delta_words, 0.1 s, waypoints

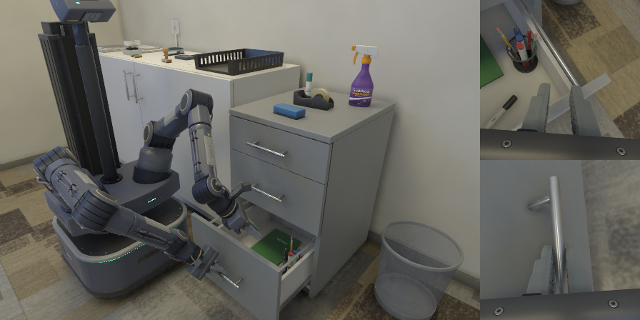R -66 862 829, 71 70 1, -57 58 -58, 12. L 46 633 786, 64 76 9, 18 -3 -98, 21. Camera 1041, 0 43 90, 100 1 0

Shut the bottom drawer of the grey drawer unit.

R right 30 away 30 tipaway 0 close 12 L down 1 tipaway 0
